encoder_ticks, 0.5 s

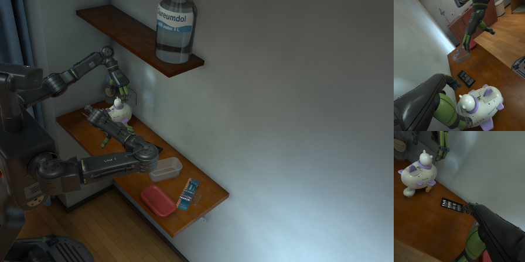R joints 92 25 -89 122 54 -94 97, 432 -21 157, 2 4 -100, 100 -1 2, 96, tips 14 -26 114, 21 121 114, 4 121 116, -13 122 112, -28 117 92. L joints 79 23 -35 45 81 -104 -67, 601 210 208, -1 -1 -100, -7 100 -1, 75, tips 15 -2 125, 24 -91 126, 6 -92 125, -10 -40 66, -22 -39 60. Torso joints 399. Base. Camera -292 -1062 1271, 61 49 -62, 71 -70 14
3091,2333,1037,3435,2666,983,3151,96,14,-26,114,21,121,114,4,121,116,-13,122,112,-28,117,92,2945,2309,1654,2560,2973,868,1285,75,15,-2,125,24,-91,126,6,-92,125,-10,-40,66,-22,-39,60,399,0,0,2048

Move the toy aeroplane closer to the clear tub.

3091,2333,1037,3435,2665,983,3151,96,15,-27,114,21,121,114,4,122,116,-13,122,112,-29,118,91,2892,2305,1651,2557,2958,913,1250,75,15,-1,125,24,-92,126,6,-92,125,-10,-40,67,-21,-39,60,399,0,0,2048
